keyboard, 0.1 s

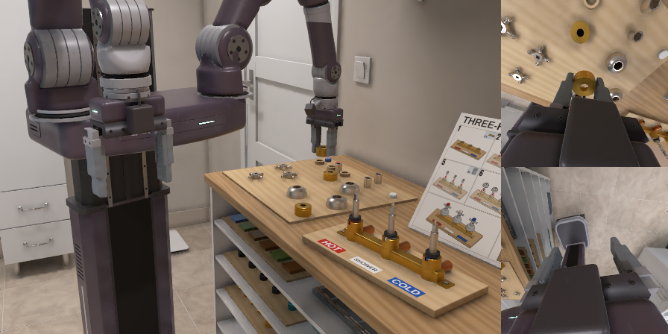R -174 231 708, 0 100 0, -77 0 -64, 94. L 206 372 1404, 0 100 1, 70 1 -71, 42. Base. Camera 491, 0 29 96, 100 1 0

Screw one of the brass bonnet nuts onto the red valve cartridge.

L> d2 r3 s22 x40
